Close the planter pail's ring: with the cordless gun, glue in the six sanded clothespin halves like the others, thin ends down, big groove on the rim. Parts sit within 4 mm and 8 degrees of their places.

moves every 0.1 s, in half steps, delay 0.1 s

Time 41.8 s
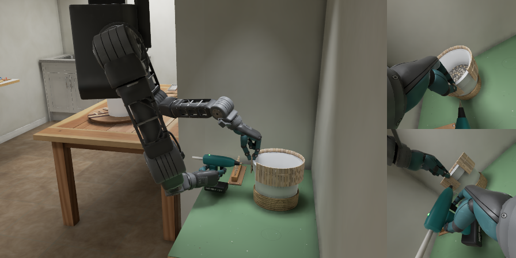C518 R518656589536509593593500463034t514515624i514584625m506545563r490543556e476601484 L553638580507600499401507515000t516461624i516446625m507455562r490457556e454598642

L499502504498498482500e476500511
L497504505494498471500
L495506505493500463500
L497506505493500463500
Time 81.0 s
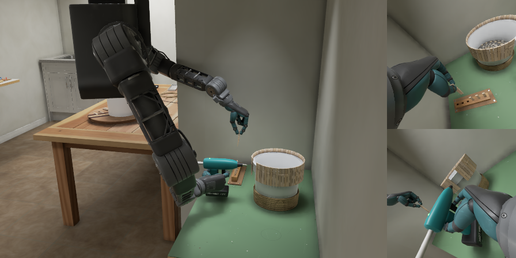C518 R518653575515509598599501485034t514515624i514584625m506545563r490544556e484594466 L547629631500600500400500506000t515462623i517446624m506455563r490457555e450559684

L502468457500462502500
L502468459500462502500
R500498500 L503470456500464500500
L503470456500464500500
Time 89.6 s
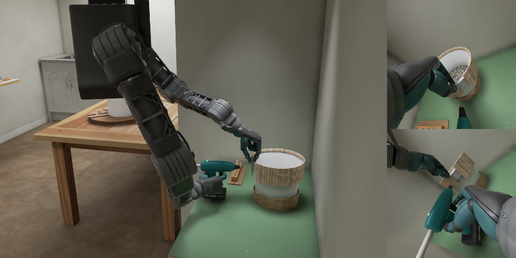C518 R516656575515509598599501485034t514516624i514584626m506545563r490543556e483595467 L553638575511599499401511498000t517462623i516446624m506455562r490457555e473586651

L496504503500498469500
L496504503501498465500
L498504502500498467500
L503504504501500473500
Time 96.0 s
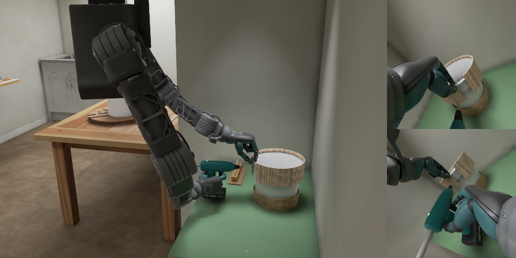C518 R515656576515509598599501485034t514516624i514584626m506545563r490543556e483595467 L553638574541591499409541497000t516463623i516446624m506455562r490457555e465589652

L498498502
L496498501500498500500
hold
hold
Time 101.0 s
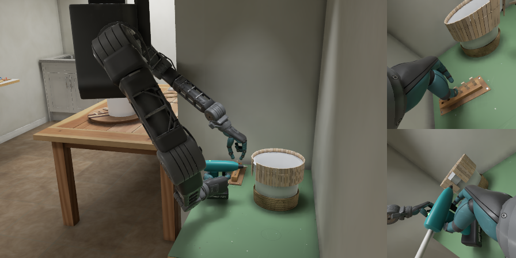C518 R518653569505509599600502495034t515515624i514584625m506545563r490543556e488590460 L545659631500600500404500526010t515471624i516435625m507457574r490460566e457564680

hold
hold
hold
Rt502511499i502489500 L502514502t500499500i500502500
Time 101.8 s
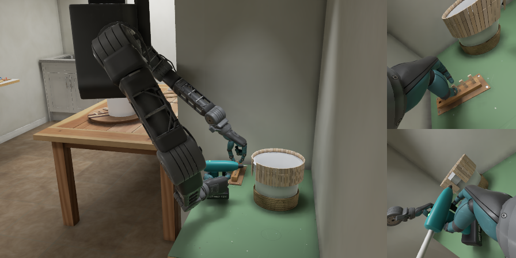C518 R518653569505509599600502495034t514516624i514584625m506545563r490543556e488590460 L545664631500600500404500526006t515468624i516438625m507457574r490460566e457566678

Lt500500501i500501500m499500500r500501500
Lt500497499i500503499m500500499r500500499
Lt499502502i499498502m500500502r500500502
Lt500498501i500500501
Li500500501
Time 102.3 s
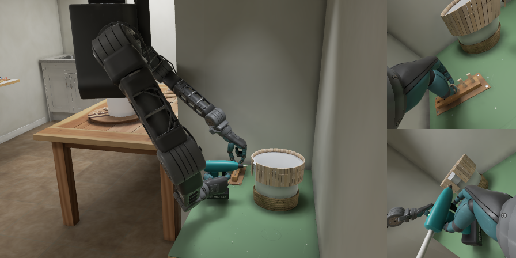C518 R518653569505509599600502495034t514516624i514584625m506545563r490543556e488590460 L545665631500600500404500526001t516465623i516442624m507457573r490460565e458567678

Lt500496500i501504500
Lt499495500
Lt499495500i500504500
Lt500499500i500501500
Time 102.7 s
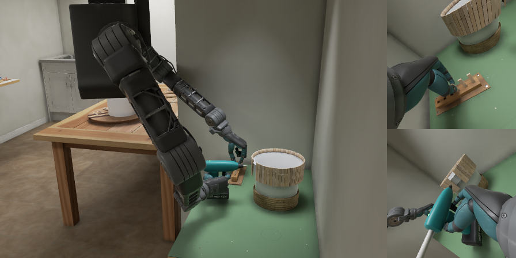C518 R518653569505509599600502495034t514516624i514584625m506545563r490543556e488590460 L546665631500600500404500526000t515462624i516443625m507457574r490460566e458567678

Lt501495498i501506498m500500499r500500499
Lt502490496i502511496m500500497r500500497
Lt501486494i502513494
L500498500t501487495i502512495m500500497r500500497
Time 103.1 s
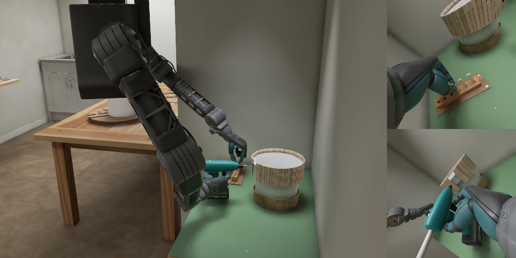C518 R518653569505509599600502495034t514516624i514584625m506545563r490543556e488590460 L546665631500600500404500526000t515461624i517444625m507457573r490460565e458567678

L500488500t501486495i502513495m500500497r500500497
L500476500m500500497r500500497
L500468502m500500497r500500497e503478514
L500464502m500500497r500499497
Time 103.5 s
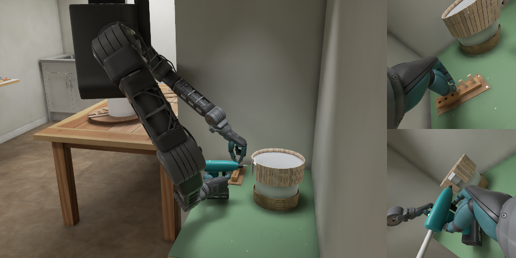C518 R518653569505509599600502495034t514516624i514584625m506545563r490543556e488590460 L545663631500600500404500526000t515460624i516445625m507456569r490460561e457566678

L502454500
L500440500m500500497r500499497
L500420500
L502406500500498500500
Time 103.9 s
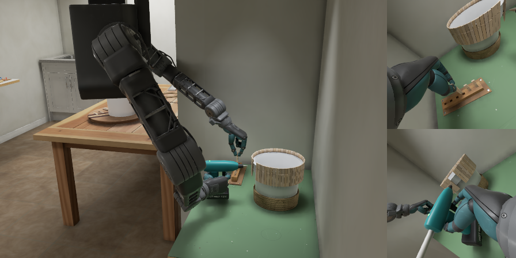C518 R518653569505509599600502495034t514516624i514584625m506545563r490543556e488590460 L545653631500600500403500526000t515460624i516445625m507456566r490459558e457560682

L501412494500492502500m500499498r500499499
L502424487500486502500
L500444480500478502500
L501458475500470500500
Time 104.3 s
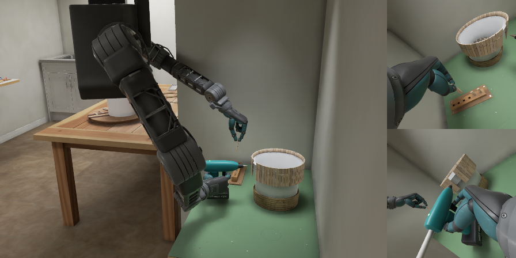C518 R518653569505509599600502495034t514516624i514584625m506545563r490543556e488590460 L545635630500600500402500521000t515460624i516445625m507455564r490458556e454553686

L500468469500464500500
L500472467500464502500
L500474469500464502500
L500472469500462500500e529522480
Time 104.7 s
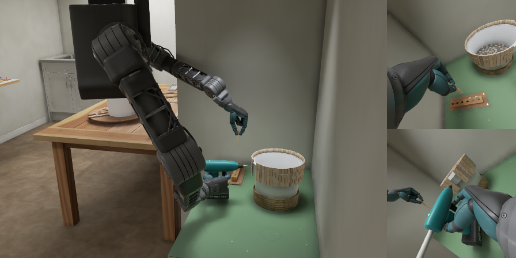C518 R518653569505509599600502495034t514516624i514584625m506545563r490543556e488590460 L545627624499600500400499497000t515460624i516445625m507455563r490458556e456556684

L500472469500462500500
Rt504511499 L502472469502462500500
L500472469502464502500
L500472467500464502500
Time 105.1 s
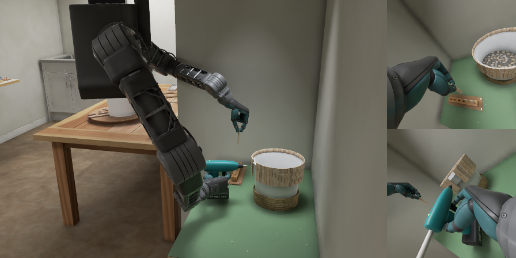C518 R518653569505509599600502495034t514516624i514584625m506545563r490543556e488590460 L545621618500600499405500469000t515460624i516445625m507455563r490458556e462561680

L504476460500468500500
L508480449500474500500
L513486432500480502500
L518488417502488502500e563532430
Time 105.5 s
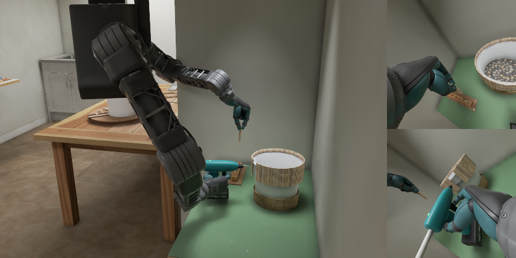C518 R518653569505509599600502495034t515516624i514585625m506545563r490543556e488590460 L546616609500600499414499448000t515460624i516445625m507455563r490458556e470568671

L521492404e566528421
L523496402e561524416
L521498404500500500500e551520418
L519498413e544514426
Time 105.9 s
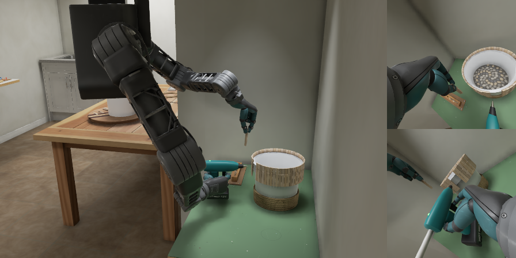C518 R518653569505509599600502495034t515516624i514585625m506545563r490543556e488590460 L550615591499600500417499444000t515460624i516445625m507455563r490458556e483575655

L516498429
L513498444
L510498459t503487495m500500499r500499500
L507500472
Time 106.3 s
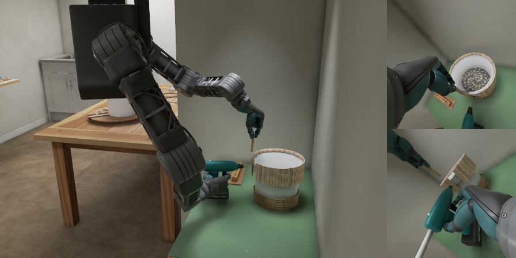C518 R518653569505509599600502495034t515516624i514585625m506545563r490543556e488590460 L554614575499600500417499444000t515460624i516445625m507455563r490458556e491577641

L503500485
hold
hold
hold
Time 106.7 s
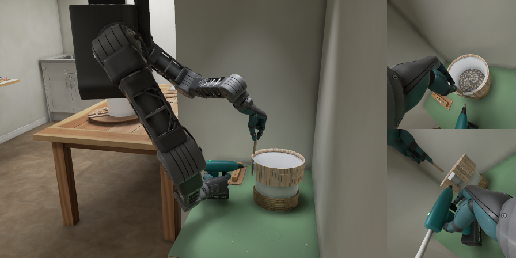C518 R518653569505509599600502495034t515516624i514585625m506545563r490543556e488590460 L555614571499600500417499444000t515460624i516445625m507455563r490457556e493577638

hold
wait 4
R508498500
R515498501
R521496502
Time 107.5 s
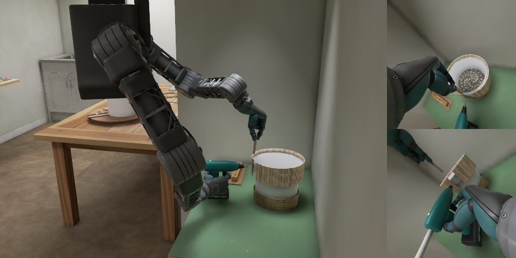C518 R519653569505509599600502495034t515516624i514585625m506545563r490543556e488590460 L555614571499600500417499444000t515460624i516445625m507455563r490457556e493577638

R518496500
R518498500
R515498501
R510498500
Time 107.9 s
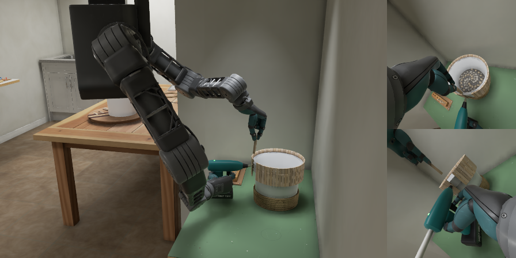C518 R523653569505509599600502495034t515516624i514585625m506545563r490543556e489589461 L555614571500600500417499444000t515460624i516445625m507455563r490457556e493577638

R504498499
hold
hold
R500500500t503513498i501486499m500500501
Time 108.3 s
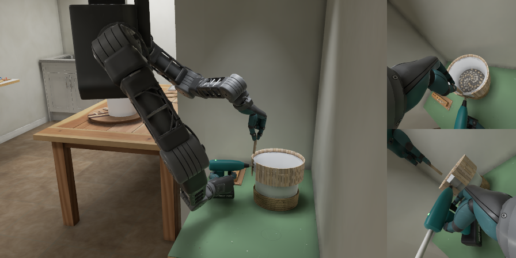C518 R524653569505509599600502495034t515516624i514585625m506545563r490543556e490589461 L555614571500600500417499444000t515460624i516445625m507455563r490457556e493577638

Rt503521496i502478497r500500501
Rt504528493i503471495
R500500500
R500504500
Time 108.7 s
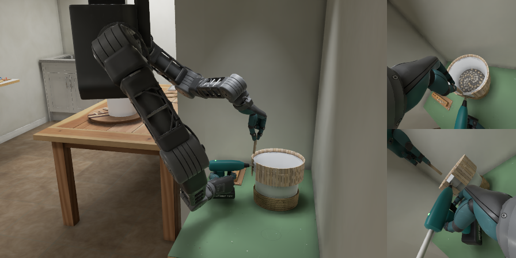C518 R524653569505509599600502495031t514518624i514582625m506545563r490543556e490589461 L555614571500600500417499444000t515460624i516445625m507455563r490457556e493577638

R500506500m500500499r500500499
R500504502
R500504502
R500506500
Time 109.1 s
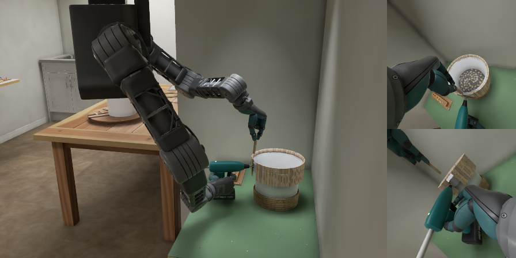C518 R524654570505509599600502495030t515518624i514582625m506545563r490543556e490589462 L555614571500600500417499444000t515460624i516445625m507455563r490457556e493577638

R500506500
R500506500
R502504500
hold
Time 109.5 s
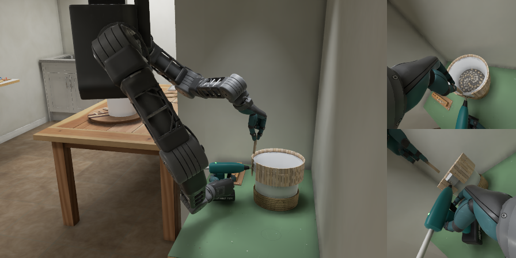C518 R524656570505509599600502495030t515518624i514582625m506545562r490543556e489590463 L555614571500600500417499444000t515460624i516445625m507455563r490457556e493577638

R502500500
hold
hold
R500500500t503523495i503476497
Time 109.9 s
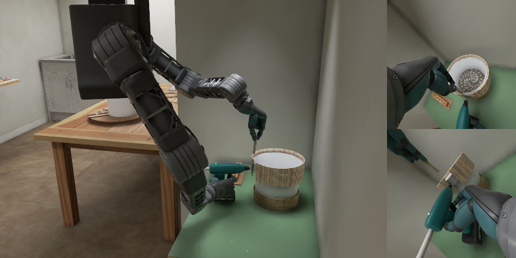C518 R524656569505509599600502495030t515518624i514582625m506545562r490543556e489590463 L555614571500600500417499444000t515460624i516445625m507455563r490457556e493577638

R500504500t503519496i503480498
R500504500t503516497i503483499
R500504500t503514498i503485499
Rt503512498i502486499
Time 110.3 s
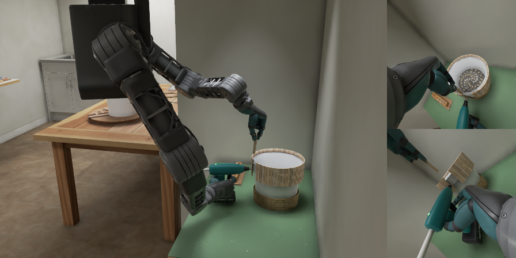C518 R524657569505509599600502495031t514518624i514583626m506545562r490543556e489590464 L555614571500600500417499444000t515460624i516445625m507455563r490457556e493577638

R500502500t503511498i501487499
Ri501488499
Rt503511498
Rt503511499
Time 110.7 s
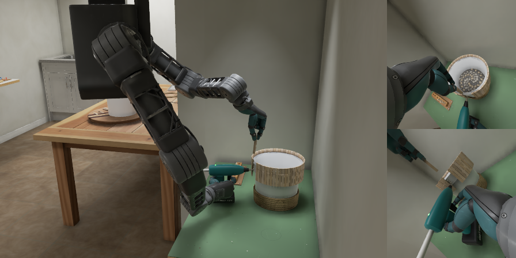C518 R524657569505509599600502495033t514516624i514584625m506545562r490543556e489591464 L555614571500600500417499444000t515460624i516445625m507455563r490457556e493577638

Ri502489499
Rt503511499
hold
R496498501t503511499i501489500 L500502500500502500500
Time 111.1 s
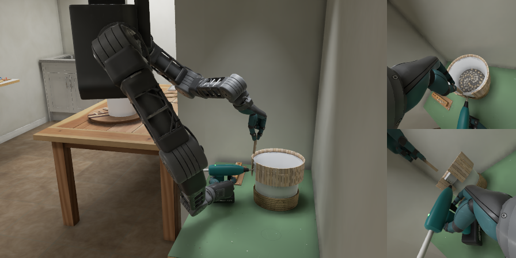C518 R524657569505509599600502495034t514516624i515584625m506545562r490543556e489591464 L555614571500600500417499444000t515460624i516445625m507455563r490457556e493577638

R486496501 L496508499500508500500
R476494501 L492518500500516498500
R470494502 L487526498502524498500
R472494502 L487536498502530498500
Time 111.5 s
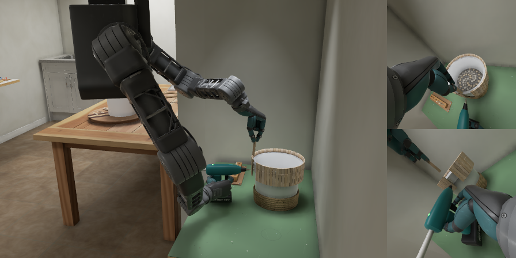C518 R520657570505509599600502495034t514516624i514584625m506545562r490543556e488591463 L554617571500600500413500450000t515460624i516445625m507455563r490457556e491578639

R476494501 L491546498501536496500e482496534
R484494501 L494554501501534496500e482496534
R492496502 L498556502502528498500t501487496e484500524
L502554502500520498500e486506513
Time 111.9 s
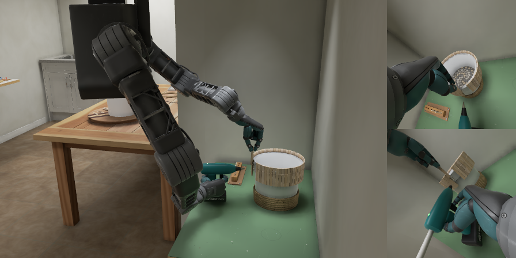C518 R516656570505509599600502495034t514516624i514584625m506545562r490543556e486591462 L552627571503600501404503472000t515460624i516445625m507455563r490457556e488577646

L504544501499510496500e489506506
L503536504501504494500
L502528502500502492500
L503520504500502492500
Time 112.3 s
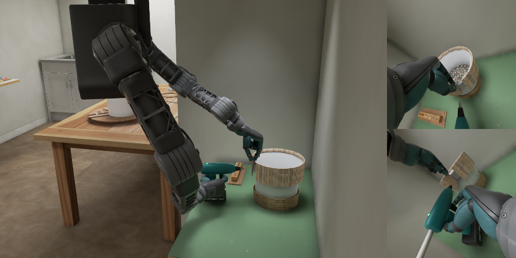C518 R516656570505509599600502495034t514516624i514584625m506545562r490543556e486591462 L553636571506600502402506480000t515460624i516445625m507455563r490457556e486579647

L503510505501504496500
L502504508500506498500
L502502508500506498500
L502500508501504496500
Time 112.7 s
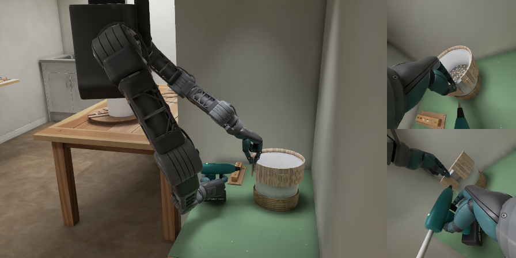C518 R515656570505509599600502495034t514516624i514584625m506545562r490543556e486591462 L553638572509600501402509483000t515461624i516445625m507455563r490457556e484579648

L501500506501504496500
hold
L501500506502500498500
L501502506502500489500
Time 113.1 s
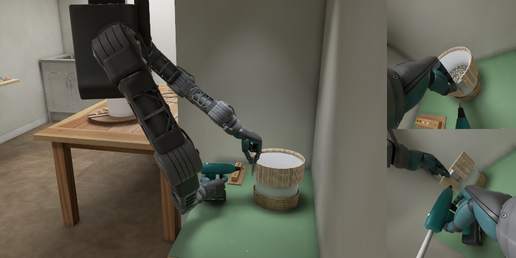C518 R515656570505509599600502495034t514516624i514584625m506545562r490543556e486591462 L553638572511599501402511486000t516461625i516445625m507455562r490457556e483579650

L499504506503498475500
L497506507503498465500
L497506505504498460500e482514502
L499506506505498464500
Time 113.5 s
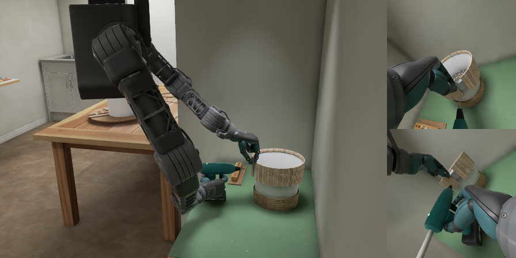C518 R515656570505509599600502495034t514516624i514584625m506545562r490543556e486591462 L553638572525597503404525486000t516461625i516446625m507455562r490457556e480581650

L505506505504498471500
L509504506502498479500
hold
L509500506
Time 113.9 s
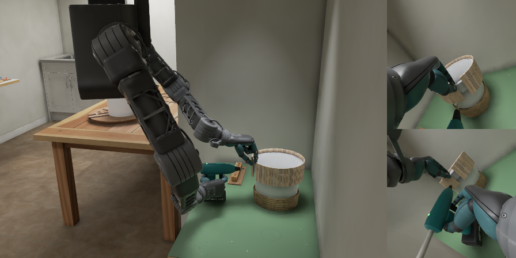C518 R515656570505509599600502495034t514516624i514584625m506545562r490543556e486592462 L553639572545589505412545486000t516462625i516445625m507455562r490457556e478583649

hold
hold
hold
hold
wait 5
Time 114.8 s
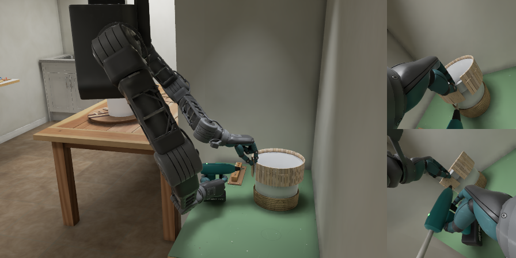C518 R515656570505509599600502495034t514516624i514584625m506545562r490543556e486592462 L553639572545589505412545486000t516462625i516445625m507455562r490457556e478584649

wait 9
Lt500485494
hold
hold
hold
R503498504
hold
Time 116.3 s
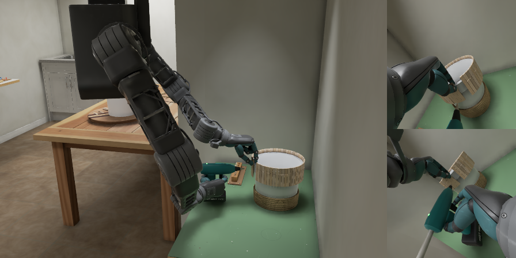C518 R515656570505509599600502495034t514516624i514584625m506545562r490543556e486592462 L553639572545589505412545486000t515462624i516445625m507455562r490457556e478584649

hold
hold
hold
hold
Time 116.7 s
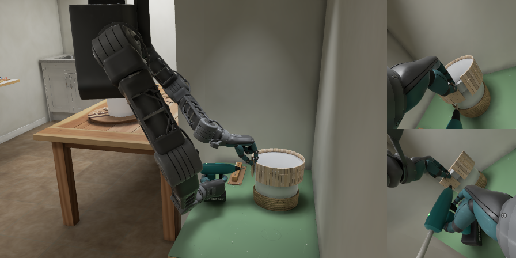C518 R515656570505509599600502495034t514516624i514584625m506545562r490543556e486592462 L553639572545589505412545486000t515462624i516445625m507455562r490457556e478584649

hold
hold
hold
hold
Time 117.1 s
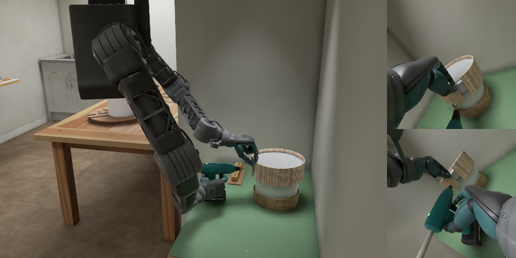C518 R515656570505509599600502495034t514516624i514584625m506545562r490543556e486592462 L553639572545589505412545486000t515462624i516445625m507455562r490457556e478584649

hold
hold
hold
hold
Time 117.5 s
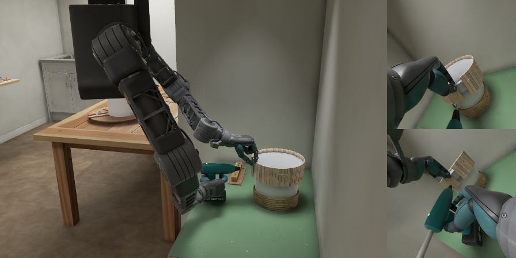C518 R515656570505509599600502495034t514516624i514584625m506545562r490543556e486592462 L553639572545589505412545486000t515462624i516445625m507455562r490457556e478584649

hold
hold
hold
hold
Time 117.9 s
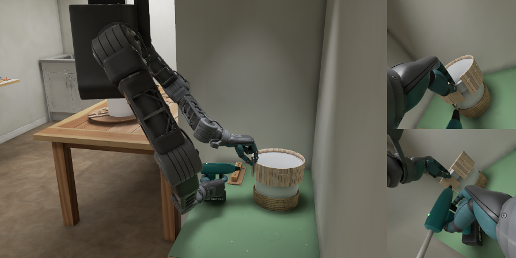C518 R515656570505509599600502495034t514516624i514584625m506545562r490543556e486592462 L553639572545589505412545486000t515462624i516445625m507455562r490457556e478584649

Rt504511499
hold
hold
hold
